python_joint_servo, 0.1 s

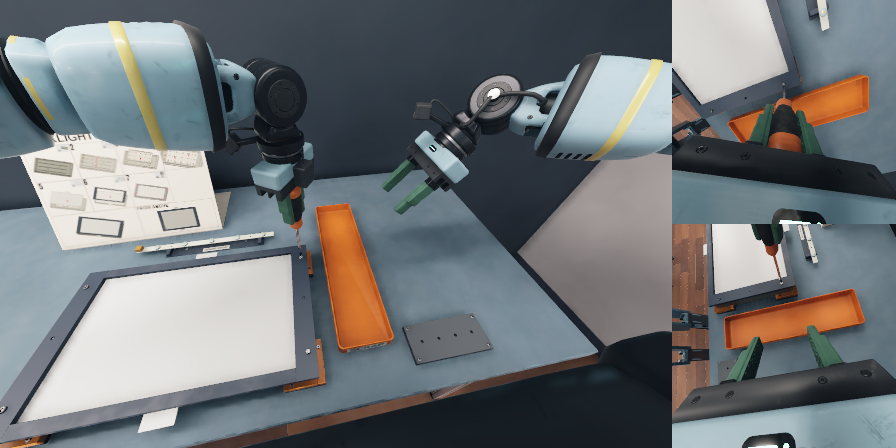R joints 141 53 -117 97 -40 60 118, 516 -196 215, 1 64 -76, 100 0 1, 62. L joints 139 9 -109 79 117 -81 121, 521 8 200, 0 0 -100, 83 -55 1, 29. Torso joints 430. Base. Head -10 45. Camera 182 -15 492, 70 -13 -70, -18 -98 0
right.servo_j([2.461, 0.926, -2.041, 1.699, -0.702, 1.046, 2.057])
right.gripper.move(0.062)
left.servo_j([2.420, 0.149, -1.904, 1.385, 2.040, -1.406, 2.113])
left.gripper.move(0.029)
torso.move(0.430)
base.move(0.000, 0.000, 0.000)
head.move(-0.178, 0.780)

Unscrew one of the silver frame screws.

right.servo_j([2.466, 0.927, -2.040, 1.699, -0.702, 1.048, 2.058])
left.servo_j([2.399, 0.163, -1.858, 1.390, 2.008, -1.440, 1.648])
left.gripper.move(0.000)
torso.move(0.428)
